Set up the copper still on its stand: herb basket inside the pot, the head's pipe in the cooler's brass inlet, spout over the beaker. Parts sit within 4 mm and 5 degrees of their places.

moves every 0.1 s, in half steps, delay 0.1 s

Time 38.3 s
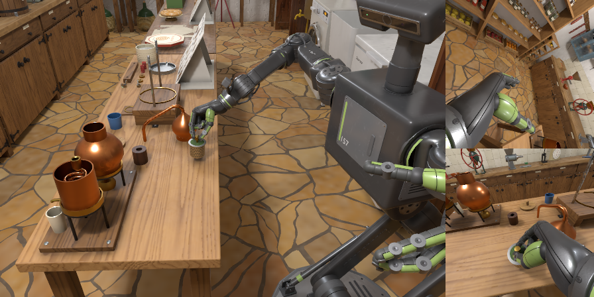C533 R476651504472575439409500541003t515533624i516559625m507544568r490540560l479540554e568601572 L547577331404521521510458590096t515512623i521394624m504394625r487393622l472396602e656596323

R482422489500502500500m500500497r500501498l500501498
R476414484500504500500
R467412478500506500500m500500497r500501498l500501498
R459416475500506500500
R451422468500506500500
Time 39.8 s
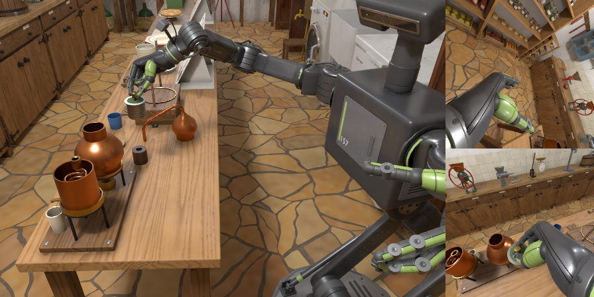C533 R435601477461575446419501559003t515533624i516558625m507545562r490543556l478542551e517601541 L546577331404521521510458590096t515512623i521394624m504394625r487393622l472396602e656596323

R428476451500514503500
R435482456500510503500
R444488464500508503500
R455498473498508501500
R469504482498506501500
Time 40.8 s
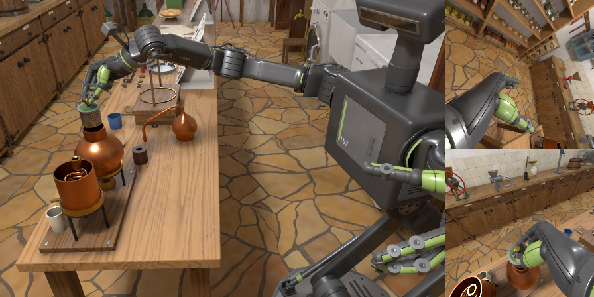C533 R411598461454575453428499569003t515533624i516558625m507545562r490543556l478542551e504595512 L546577331404521521510458590096t515512623i521394624m504394625r487393622l472396602e656596323

hold
hold
R504498505
R505496506
hold
hold
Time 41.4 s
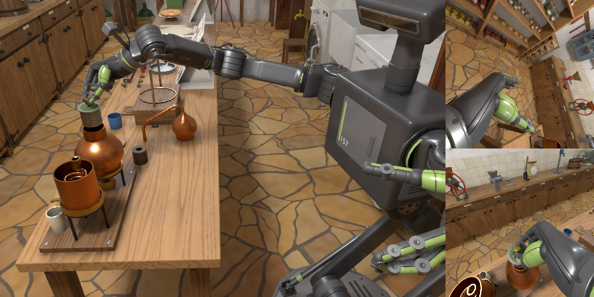C533 R411598462454575453428499569003t515533624i516558625m507545562r490543556l478542551e504595513 L546577331404521521510458590096t515512623i521394624m504394625r487393622l472396602e656596323

hold
R498498504499500496500
R497502505498500491500
R500504506498500494500
R501506504
hold
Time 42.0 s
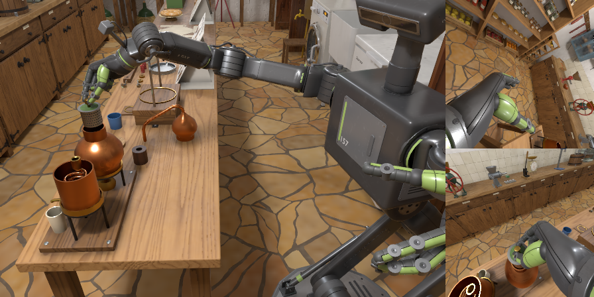C533 R411599462457576452428503569003t515533624i516558625m507545562r490543556l478542551e504594512 L546577331404521521510458590096t515512623i521394624m504394625r487393622l472396602e656596323

hold
R501498502
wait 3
R501498502
R500500500
R501504502
R501508502
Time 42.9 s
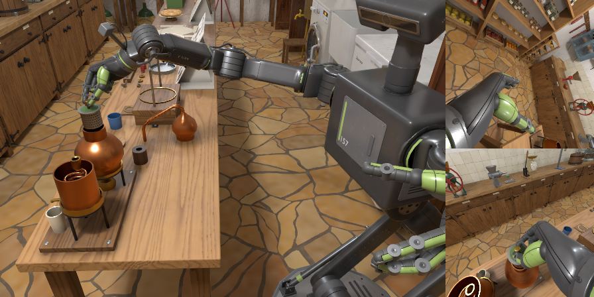C533 R411600462457576452428503569003t515533624i516558625m507545562r490543556l478542551e504595512 L546577331404521521510458590096t515512623i521394624m504394625r487393622l472396602e656596323

R503512503
R503516503
R503522503
R501528502
R501530502
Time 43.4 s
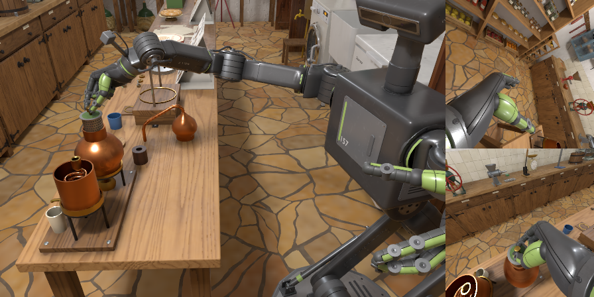C533 R411606462457576452428503569003t515533624i516558625m507545562r490543556l478542551e504598514 L546577331404521521510458590096t515512623i521394624m504394625r487393622l472396602e656596323

R501528502
R501524502
R503516503
R503512503
R501510502
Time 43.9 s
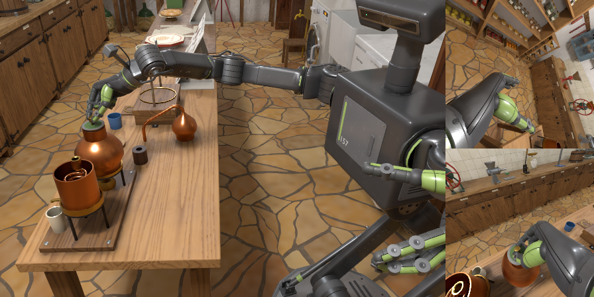C533 R411612462457576452428503569003t515533624i516558625m507545562r490543556l478542551e504601515 L546577331404521521510458590096t515512623i521394624m504394625r487393622l472396602e656596323

R501504502
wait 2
Rt500507498i501494498
R501496502t499500500i500499500
Rt500498500i500502500
R501496502t500496500i499504500
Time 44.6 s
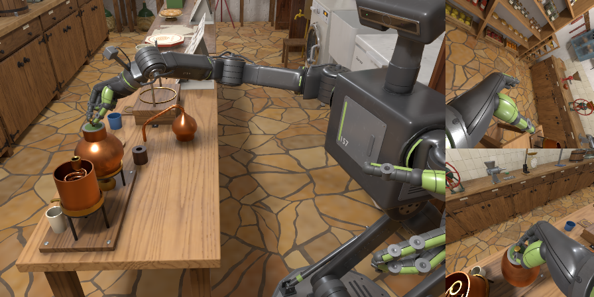C533 R411613462457576452428503569006t515532624i516560625m507545562r490543556l478542551e504602516 L546577331404521521510458590096t515512623i521394624m504394625r487393622l472396602e656596323

R504490505t501490500i500511500m500500502r500499502l500499501
R509484511t500486500i499515500m500499507r500498505l501497503
R518474521t500490500i500511500m500499505r500499504l500499504
R528468532500502500500m499500506r500497504l500499503
R538464546500506500500m499500506r500498504l500501504
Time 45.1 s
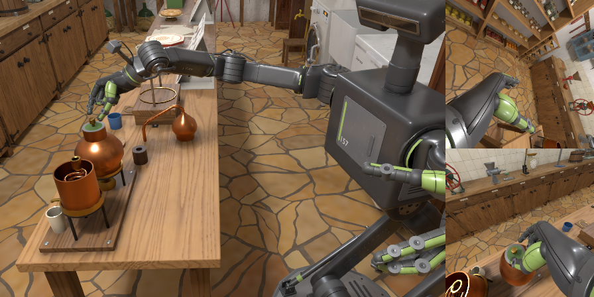C533 R414608466456576452428503570026t515518624i515575625m507544569r490541561l478540555e506600520 L546577331404521521510458590096t515512623i521394624m504394625r487393622l472396602e656596323

R549470556500508500500
R554488562500510500500
R557508565500514500500m500500501r500500502l500500501
R561524566500516500500
R565534571500518500500r500501501
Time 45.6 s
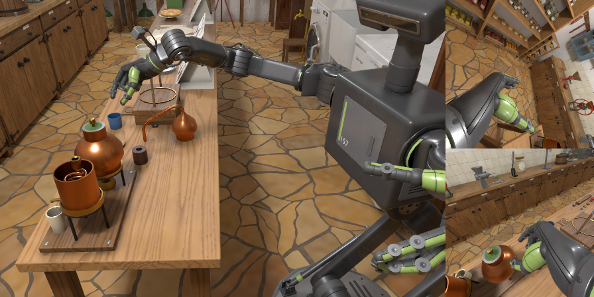C533 R429607482450576457437503578027t515518624i515575625m506544574r490539565l478540558e514601536 L546577331404521521511458590096t515512623i521394624m504394625r487393622l472396602e656596323

R566540572500520500500m500500501r500501501l501499501
R566540572501520502500
R565540571501520502500
R565540571502520499500l500499501
R562540571502520499500
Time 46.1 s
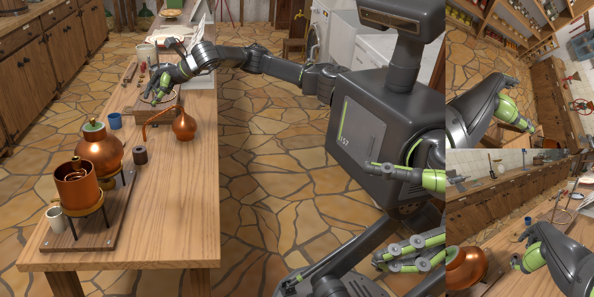C533 R446618502442575468453501588027t515518624i515575625m506544574r490540566l479539559e529606553 L546577331404521521511458590096t515512623i521394624m504394625r487393622l472396602e656596323

R562538571500520500500
R564538569500520500500
R564538569500520500500
R562538568500520500500
R561538566502518499500
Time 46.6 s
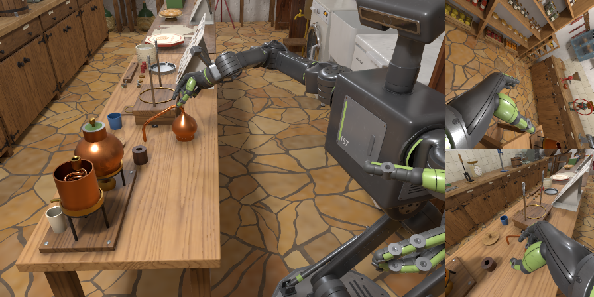C533 R462627520437575479469501595027t515518624i515575625m506544574r490540566l478539560e544606564 L546577331404521521511458590096t515512623i521394624m504394625r487393622l472396602e656596323

R561538566502518499500
R557538565500520500500
R547540557500518500500
R532540546500514500500e545494511
R511540533500510500500
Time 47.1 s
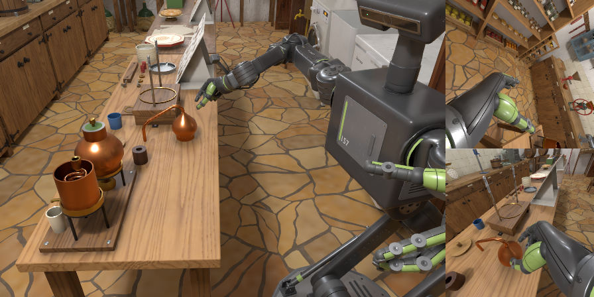C533 R478640538434574491486500599027t515518624i515575625m506544574r490540566l478539560e566602571 L547577331404521521511459590096t515512623i521394624m504394625r487393622l472396602e656596323

R493538519500506500500
R488530508
R487518501
R492508499
hold
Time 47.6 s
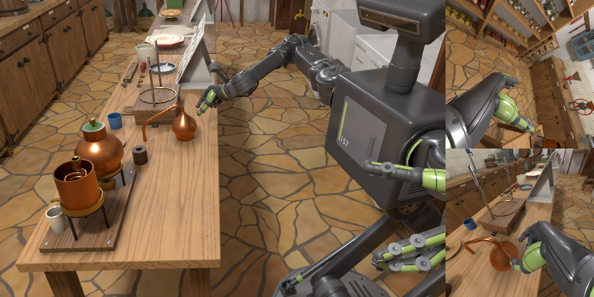C533 R476646541434574493489500599027t515518624i515575625m506544574r490540566l478539560e565602571 L546577331404521521510458590096t515512623i521394624m504394625r487393622l472396602e656596323

hold
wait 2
R497500497
R495500494
hold
hold
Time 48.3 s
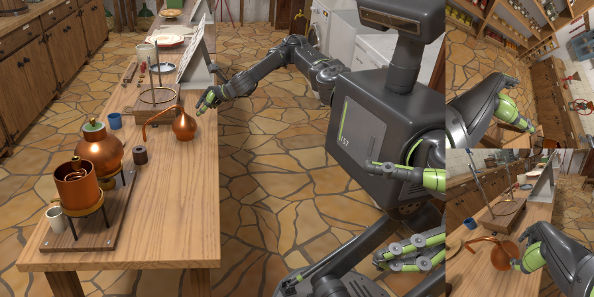C533 R476647541434574492489500599027t515518624i515575625m506544574r490540566l478539560e564602571 L547577331404521521510458590096t515512623i521394624m504394625r487393622l472396602e656596323

hold
Rt500499500i500501500
Rt500491502i500512500m500501506r500500502
Rt499473499i501526496m499517528r499504520l501498507
Rt499459491i504542488m498554540r497532544l498512535
Rt498460484i505537485m498576526r494572540l494551543
Rt500472483m499568503r498584514l490581518
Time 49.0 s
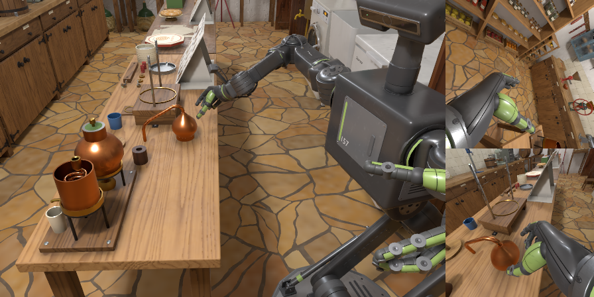C533 R476647541434574492489500599076t514492623i517603621m505562605r489546591l479537573e564602571 L547577331404521521510458590096t515512623i521394624m504394625r487393622l472396602e656596323

Rt501487490i502513492r501557493l491568491
Rt502495495l498534482
Rt501498498r501507496l501510490
R497502500t500505504i501491507m500492507r500493507l503493507
R492506499t500512510i501486511m500488510r500489509l502491508
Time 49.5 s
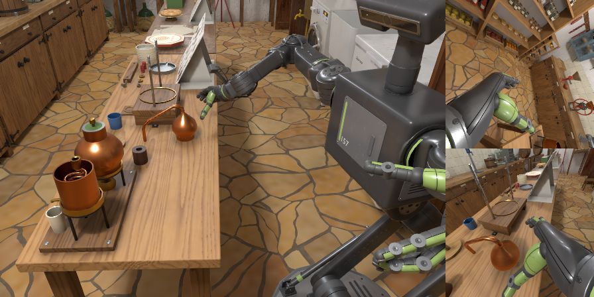C533 R476646541434574493489500599096t515464607i521630608m504630608r487629605l470621588e564602571 L547577331404521521510458590096t515512623i521394624m504394625r487393622l472396602e656596323

R486512496i500486510m500488509r500488509l501492508
R476524494500502500500t500510506i500494504m500495504r500495504l501496503
R466534495t500506503i500496502m500495503r500496503
R459544496t500504502i500498502m500496503r500496503
R458546494t500499500i500499500m500499500
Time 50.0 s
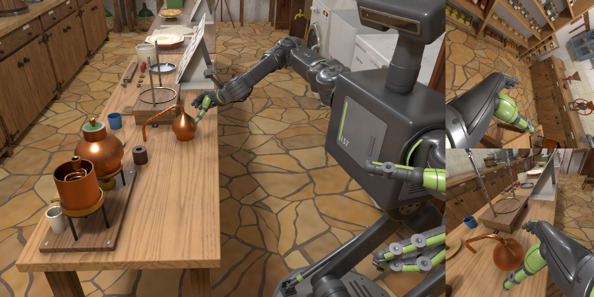C533 R471652540433574493490500599096t515478617i521615619m504617619r488617616l472611598e558604570 L547577331404521521510458590096t515512623i521394624m504394625r487393622l472396602e656596323

R463540495t500493496i500499501m500499501
R470530497t500499500
R482520497t500504501i500498501m500499500
R487512498t500501500i500499500m500499500
Rt500502501
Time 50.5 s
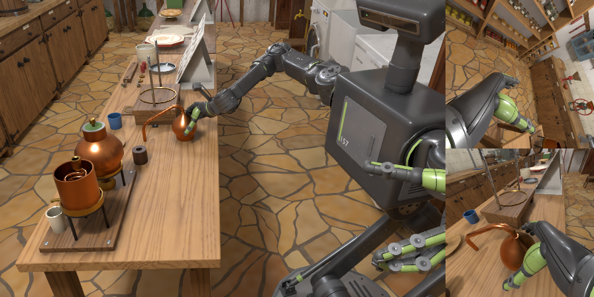C533 R462662539434574493490500600096t515478618i521613620m504614621r488614618l472611597e550608567 L546577331404521521510458590096t515512623i521394624m504394625r487393622l472396602e656596323

Rt500504501i500498501m500498501
Rt500510503i500494502m500497501
Rt500501500i500501500m500500501
hold
Rt500497500i500501500m500499501r500497502l500497502
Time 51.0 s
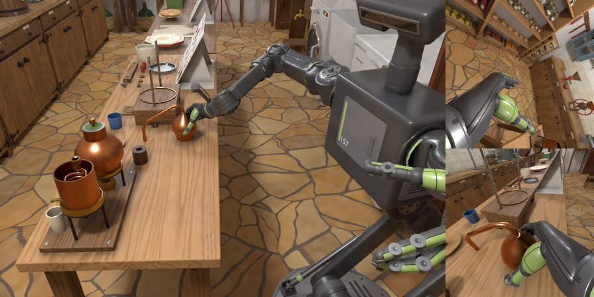C533 R462662539433574493490500599096t515485620i521609622m504612622r488614618l472611597e549609566 L546577331404521521510458590096t515512623i521394624m504394625r487393622l472396602e656596323

R499500498t500509505i500488505m500488504r500487504l500490507
R497502500m500488503r500487503l500490507
R497502500t500511504i500490503m500489502r500489501l500491506
Rt500510501i500493500r500495500l500493503
Rt500508500i500499500m500495500r500495500
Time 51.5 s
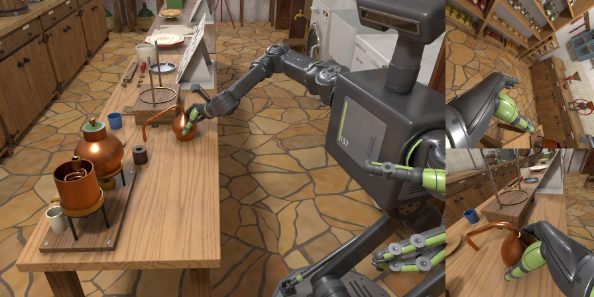C533 R461662539433574493490500600095t515491624i521601625m504601625r488600621l472600604e549609566 L546577331404521521510458590096t515512623i521394624m504394625r487393622l472396602e656596323

Rt500504501i500495501m500497500r500496500
Rt501522503i499485502m500492500
Rt502540501i499476502m500487500
R499496498t501544499i499476501m501487500l500503499
R499490498t501547498i499471499m501482499r500492501l500499501
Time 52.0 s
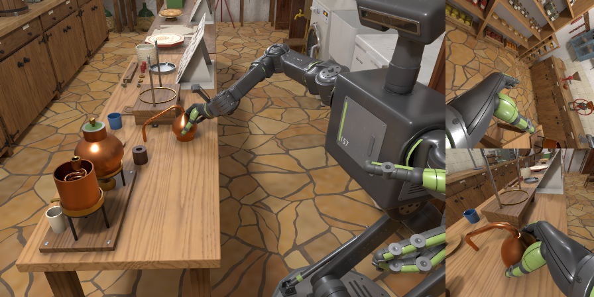C533 R461662539433574493490500599086t516497625i521597626m503598625r488595621l473593608e549609566 L547577331404521521510458590096t515512623i521394624m504394625r487393622l472396602e656596323

R497476500t501546498m501481499
R497462500
R499448498
R499434496502498499500
R496420493502496499500
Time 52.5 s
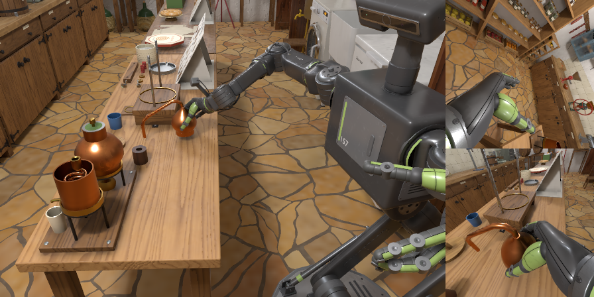C533 R461655539434574493490500600085t515496625i522595625m503597625r487593622l473591608e550608567 L546577331404521521510458590096t515512623i521394624m504394625r487393622l472396602e656596323

R494412490500496500500
R490408485500494500500
R486406481500490500500
R483408478500488500500
R481410472500484500500
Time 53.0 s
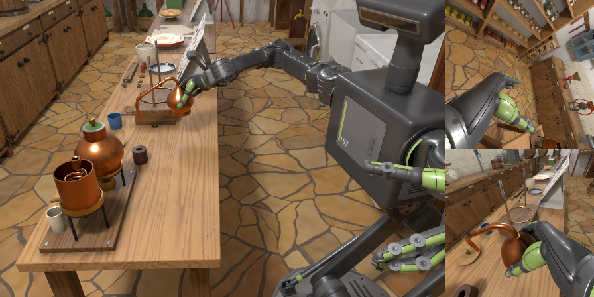C533 R459632536435575490484500599085t515496625i522595625m503597625r487593622l473591608e550606566 L546577331404521521510458590096t515512623i521394624m504394625r487393622l472396602e656596323

R475414463500482500500
R472418458500480500500e464486481 Le500500500
R468424451500476503500
R462428445500472503500
R459440441500468500500
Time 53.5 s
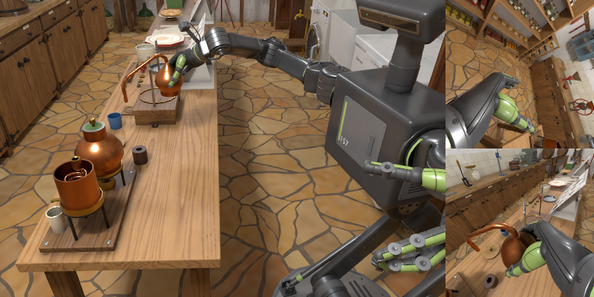C533 R451607524438575476464500593085t515496625i522595625m503597625r487593622l473591608e538602560 L546577331404521521510458590096t515512623i521394624m504394625r487393622l472396602e656596323

R456446435500466500500
R453456432498466501500
R455464433498466501500
R455474433500466500500
R453480432500464503500
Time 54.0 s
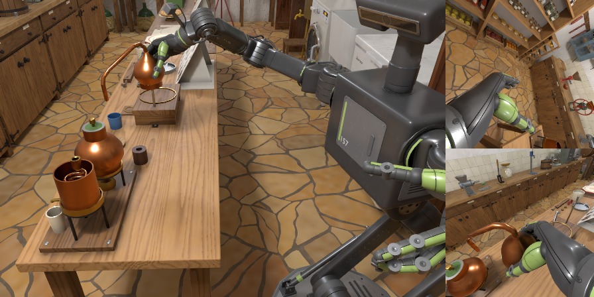C533 R440596507448575459439501579085t515496625i522595625m503597625r487593622l473591608e528600553 L546577331404521521510458590096t515512623i521394624m504394625r487393622l472396602e656596323

R455484433500464503500
R456486435498466501500
R456486432498466501500t501547498i498473499m502483499r502495500
R455490430500466500500
R453494432500466500500
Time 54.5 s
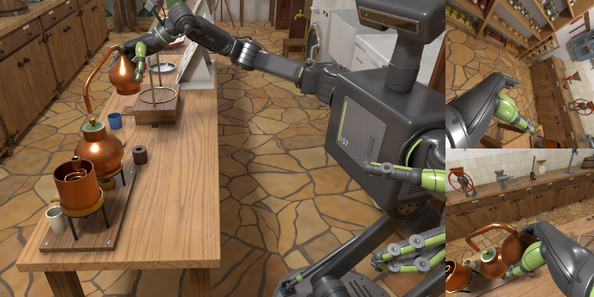C533 R428592488464574444416500554085t515496625i522595625m503597625r487593622l473591608e518598541 L546577331404521521510458590096t515512623i521394624m504394625r487393622l472396602e656596323

R453496432498466501500
R455502433498466501500
R458506433498466501500
R463514442498470501500
R468524451500476500500
